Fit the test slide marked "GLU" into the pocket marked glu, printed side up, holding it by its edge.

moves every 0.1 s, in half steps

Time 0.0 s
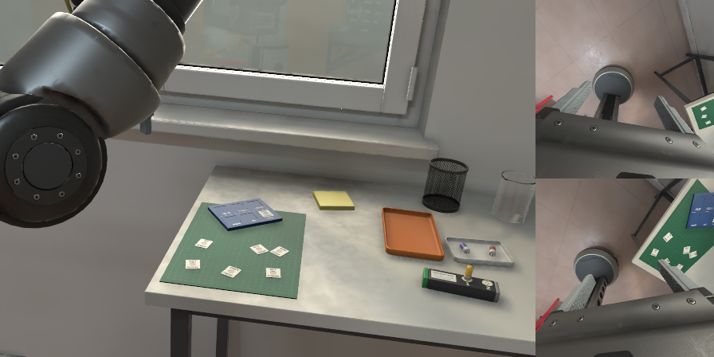C523 R447568440500600500578500562110e499479410 L353550395500600500578500562110e343464326

hold
R509504504
R524512509
R550528521
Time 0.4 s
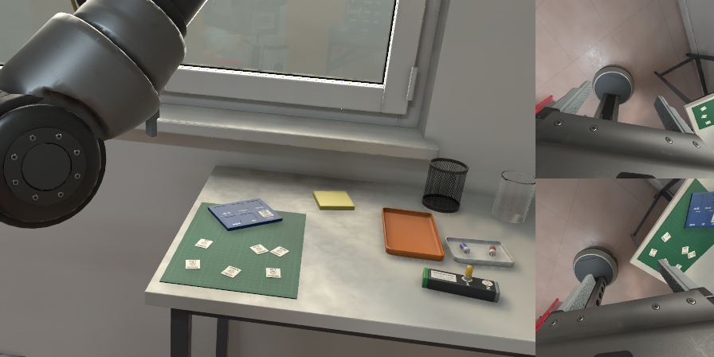C523 R450570441500600500578500562110e501481410 L353551395500600500578500562110e343464326

R576542531500502500500
R591554537
R597558539
R594560538502502499500
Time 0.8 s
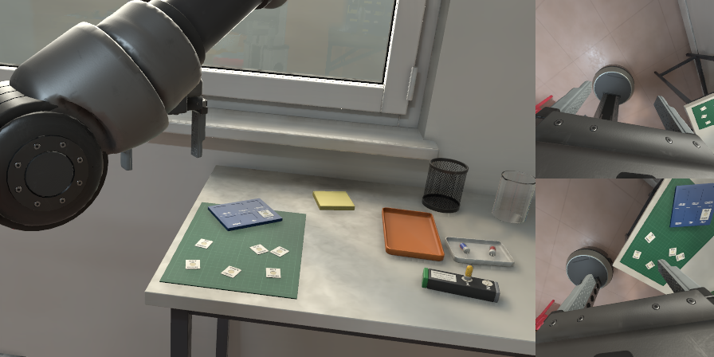C523 R468581449499600499579501562110e512491410 L354551395500600500578500562110e343464326

R591562537
R589566537
R589570537
R588572535502502499500
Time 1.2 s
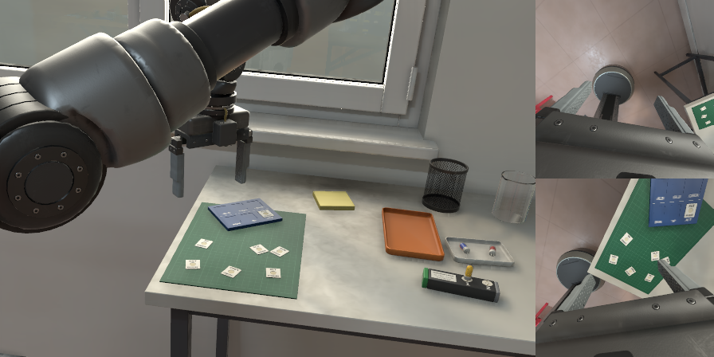C523 R486594456499600500579501561110e520503410 L353551395500600500578500562110e343464326

R585574534
R572568528501502497500
R556556522501502497500
R534536514
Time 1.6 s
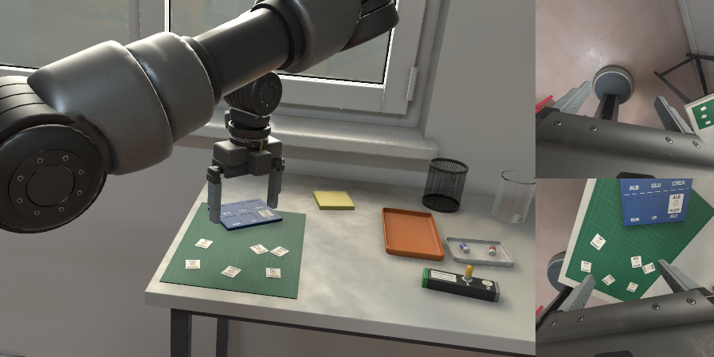C523 R499607462500600499580501560110e524512411 L353551395500600500578500562110e343464326

R517518508
R507506503
hold
hold
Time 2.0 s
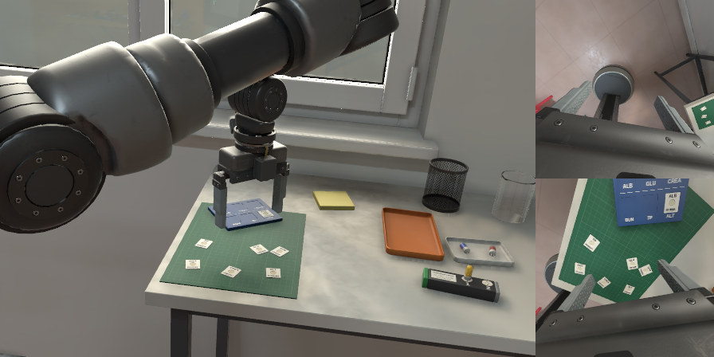C523 R500609462500600500580500560110e524513412 L353550395500600500578500562110e343464326

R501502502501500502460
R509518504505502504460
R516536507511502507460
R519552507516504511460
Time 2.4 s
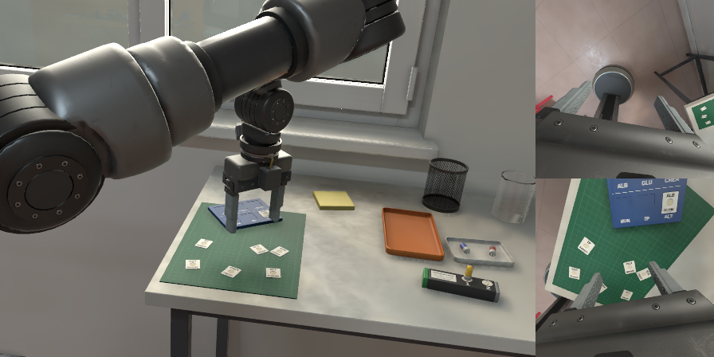C523 R503614463497600505581500559074e526515410 L353551395500600500578500562110e343464326

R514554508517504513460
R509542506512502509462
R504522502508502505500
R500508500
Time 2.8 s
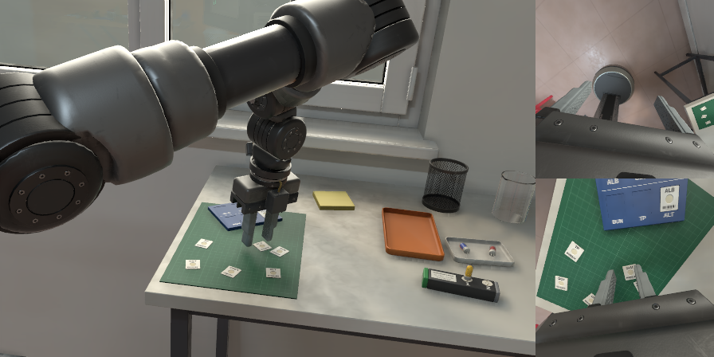C523 R504621464491599512582500557031e529517408 L353551395500600500578500562110e343464326

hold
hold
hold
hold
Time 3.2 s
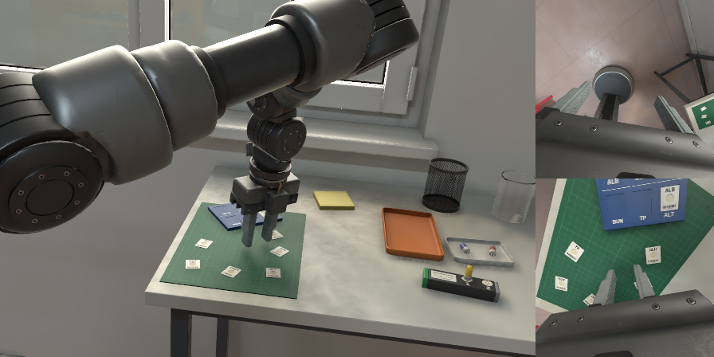C523 R504621464491599513582500557031e529517407 L353551395500600500578500562110e343464326

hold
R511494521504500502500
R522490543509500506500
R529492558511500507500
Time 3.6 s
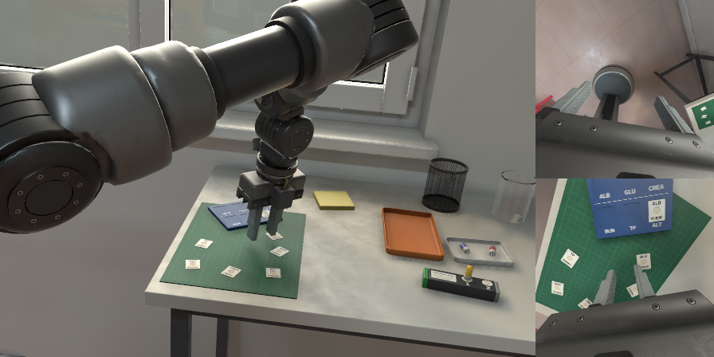C523 R507620470488598516582500557031e529518407 L353551395500600500578500562110e343464326

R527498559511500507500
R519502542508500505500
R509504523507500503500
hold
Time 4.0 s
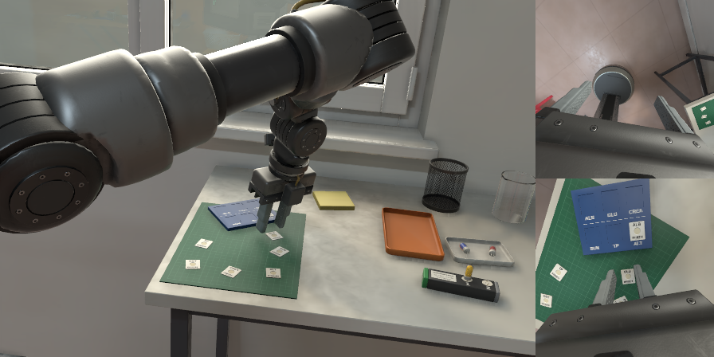C523 R510621477485597521582500557031e529521409 L353551395500600500578500562110e343464326

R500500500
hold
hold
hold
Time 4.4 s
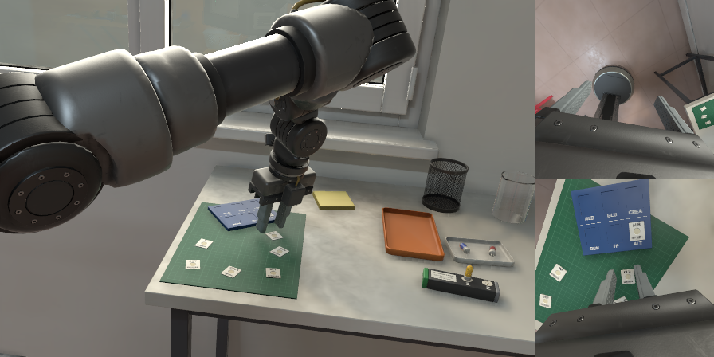C523 R510621477485597521582500557031e529521409 L353551395500600500578500562110e343464326

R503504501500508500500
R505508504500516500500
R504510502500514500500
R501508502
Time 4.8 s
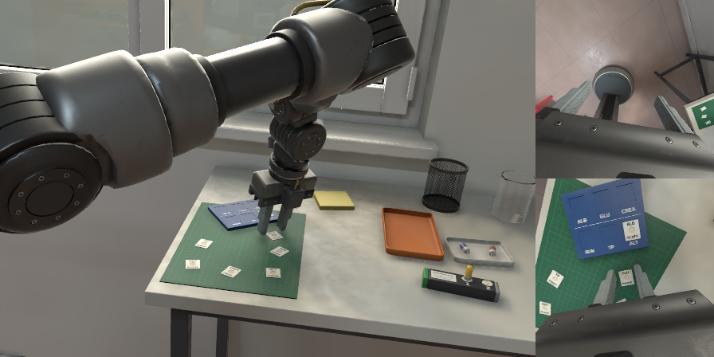C523 R511622478487597522586500550031e529522409 L353551395500600500578500562110e343464326

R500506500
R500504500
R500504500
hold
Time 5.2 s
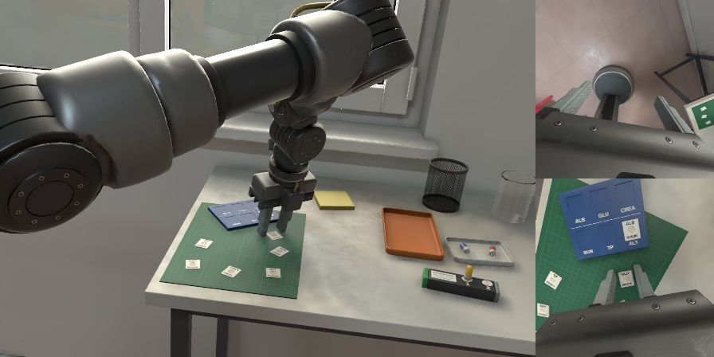C523 R511623478487597523586500550031e529523409 L353550395500600500578500562110e343464326

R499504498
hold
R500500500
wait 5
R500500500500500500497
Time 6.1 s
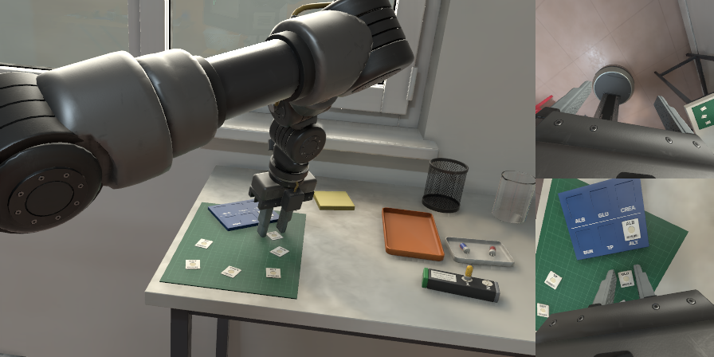C523 R511623478487597522586500550032e529523409 L353551395500600500578500562110e343464326

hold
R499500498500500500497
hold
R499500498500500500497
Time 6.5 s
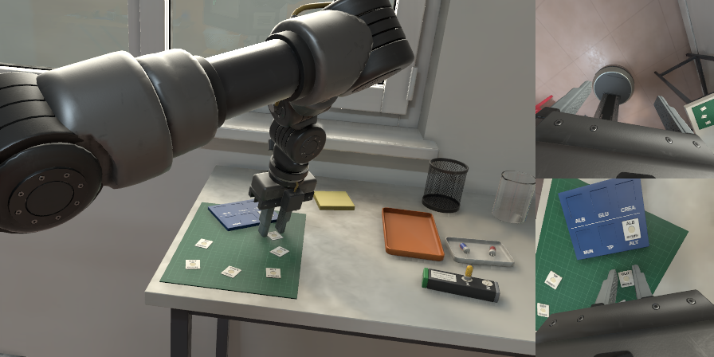C523 R511623478487597522586500550026e529523409 L353551395500600500578500562110e343464326

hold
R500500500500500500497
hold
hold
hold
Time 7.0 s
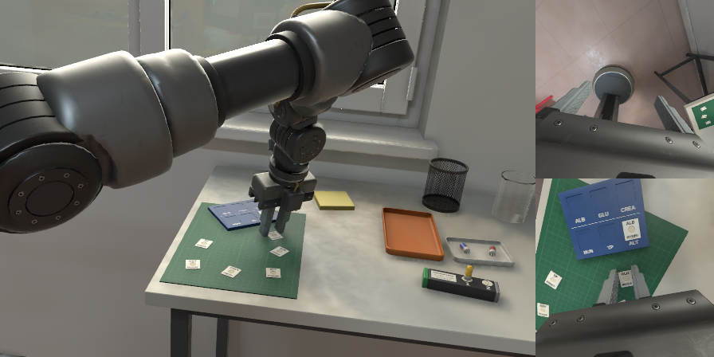C523 R511623478487597522586500550023e529523409 L353551395500600500578500562110e343464326

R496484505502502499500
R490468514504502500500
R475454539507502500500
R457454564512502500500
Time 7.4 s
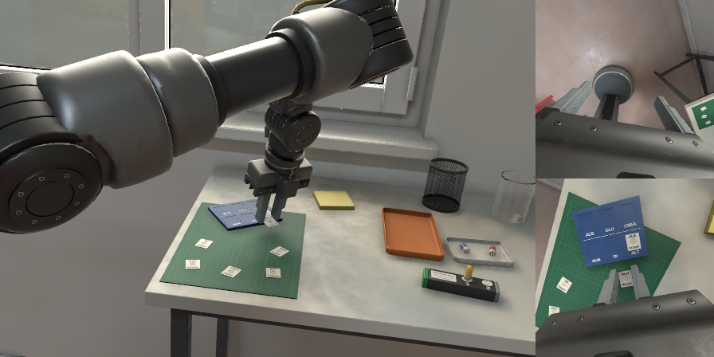C523 R508617483487596526587498549023e529522409 L353550395500600500578500562110e343464326

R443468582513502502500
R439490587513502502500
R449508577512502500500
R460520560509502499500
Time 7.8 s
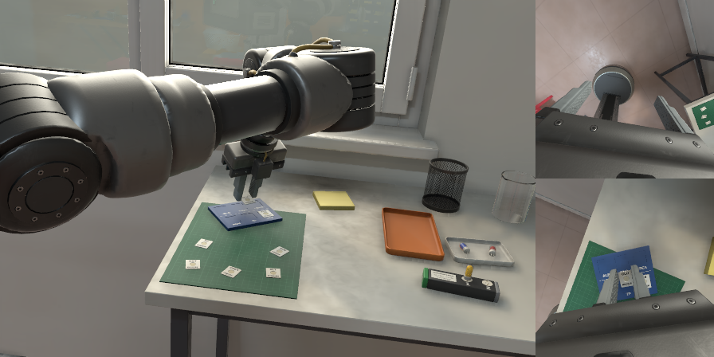C523 R497615499487593534588495548023e525538417 L353551395500600500578500562110e343464326

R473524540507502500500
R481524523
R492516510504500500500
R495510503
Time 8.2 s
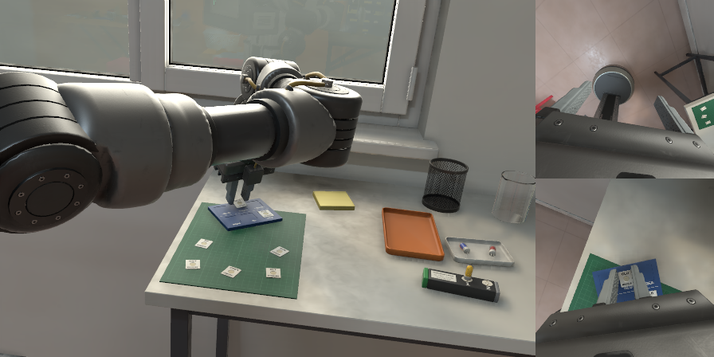C523 R493620503487592537588494547023e521551420 L353551395500600500578500562110e343464326

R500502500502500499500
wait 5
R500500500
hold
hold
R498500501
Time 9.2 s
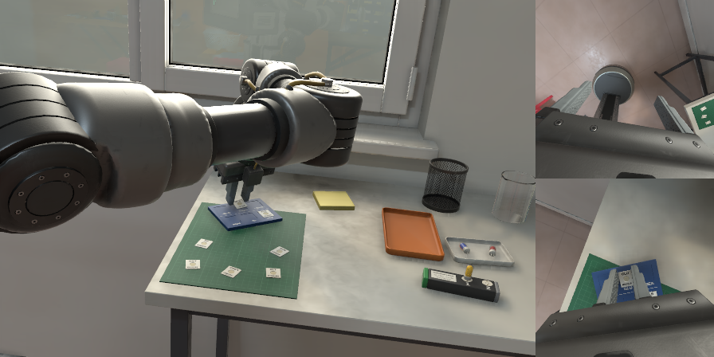C523 R493620503487592537588493547023e521551420 L353551395500600500578500562110e343464326

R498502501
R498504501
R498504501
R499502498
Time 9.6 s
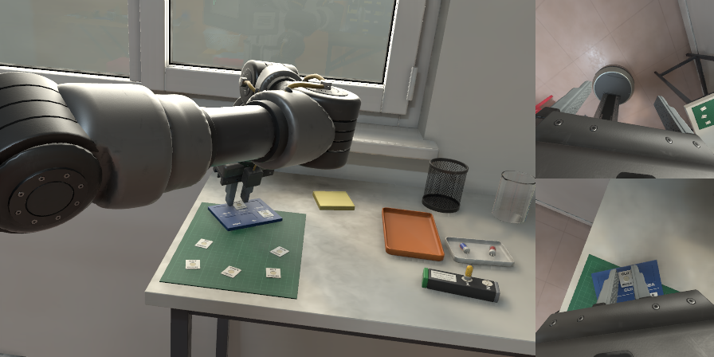C523 R493621504487592537588493547023e521551421 L353551395500600500578500562110e343464326

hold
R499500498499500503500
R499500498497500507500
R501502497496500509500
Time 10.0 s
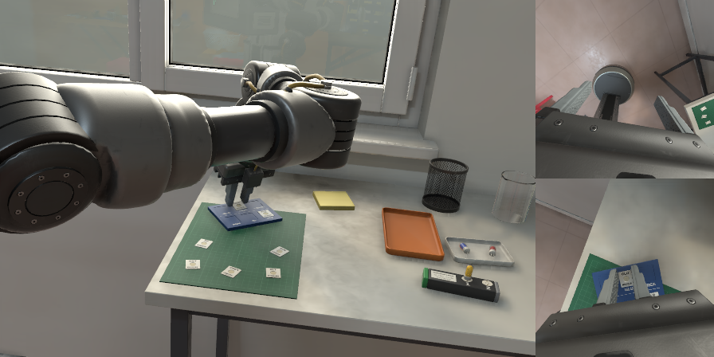C523 R493621503485592536588496547023e521551420 L353551395500600500578500562110e343464326

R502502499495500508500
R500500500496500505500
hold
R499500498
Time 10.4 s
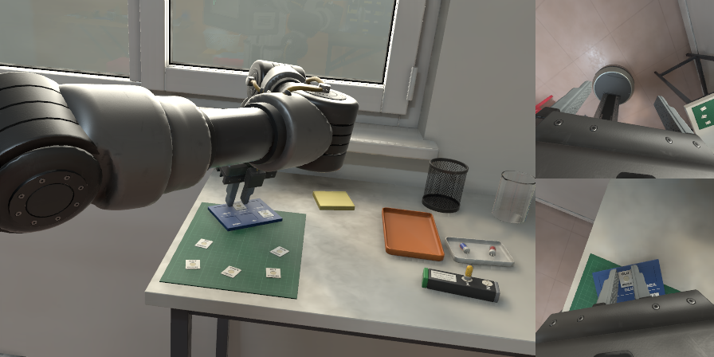C523 R493621503482592534588500547023e520552421 L353551395500600500578500562110e343464326

hold
hold
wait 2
R500500500500500500507
hold
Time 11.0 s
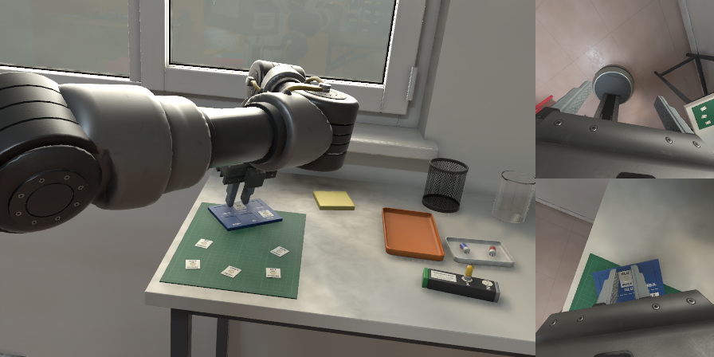C523 R493621503482592534588500547024e520552421 L353551395500600500578500562110e343464326

hold
hold
R500488500500500500530
R501470497
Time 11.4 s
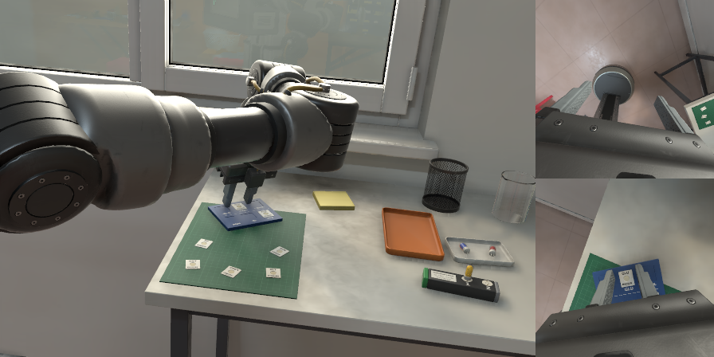C523 R493621503482592534588500547044e520552421 L353551395500600500578500562110e343464326

R507442489
R515416474
R516418469
R510446475
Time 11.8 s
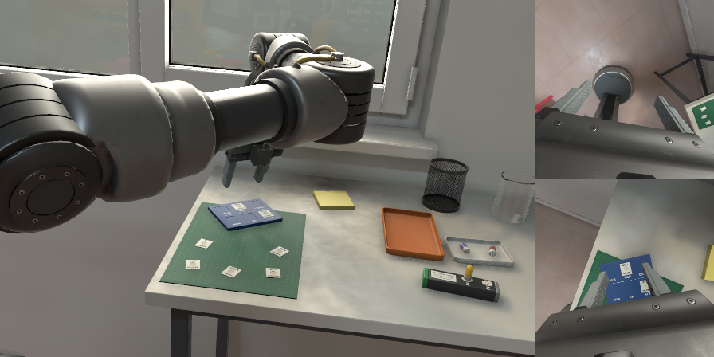C523 R496607500482592534588500547060e524539417 L353551395500600500578500562110e343464326

R505476485
hold
hold
hold
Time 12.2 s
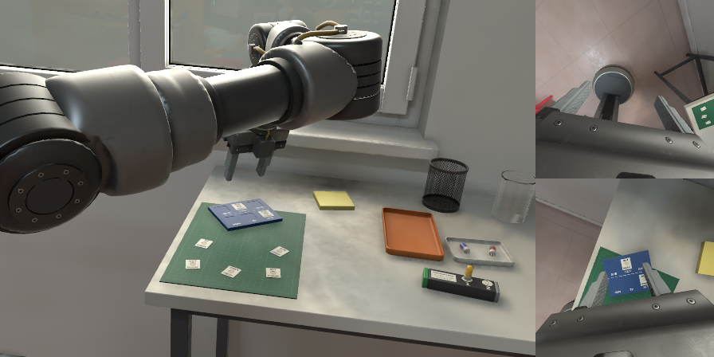C523 R496604498482592534588500547060e526533416 L353551395500600500578500562110e343464326

hold
R499498498
hold
hold
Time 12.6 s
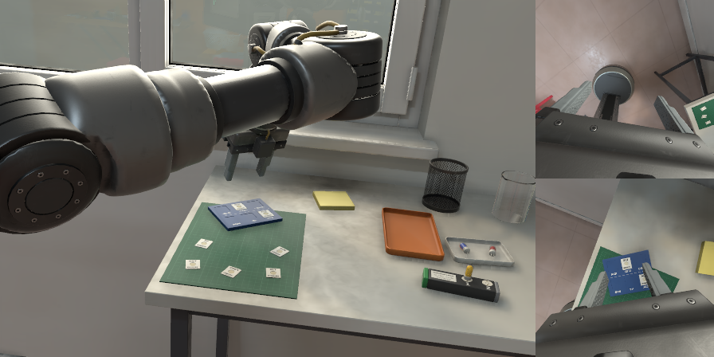C523 R496604498482592534588500547060e526533416 L353550395500600500578500562110e343464326

hold
hold
hold
hold
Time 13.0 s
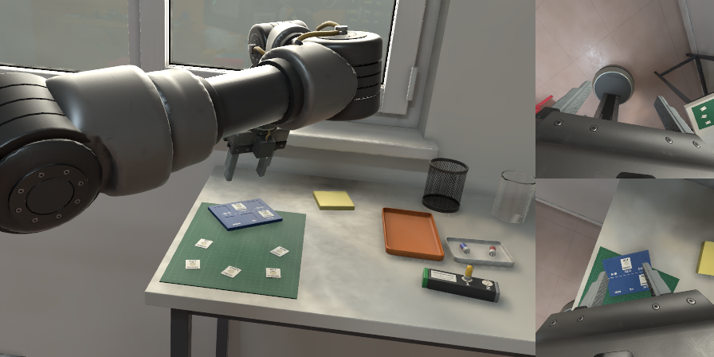C523 R496604498482592534588500547060e526533416 L353551395500600500578500562110e343464326

hold
hold
hold
hold
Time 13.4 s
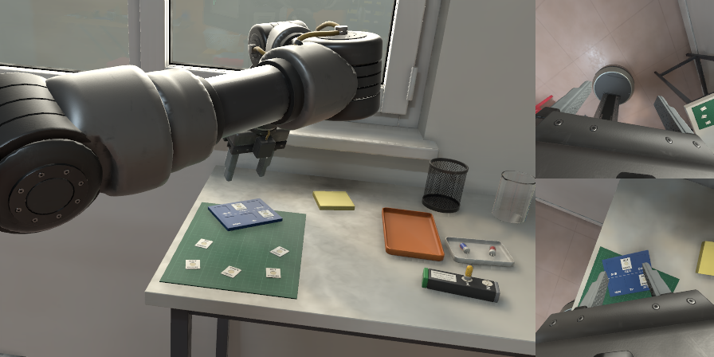C523 R496604498482592534588500547060e526533416 L353551395500600500578500562110e343464326

done
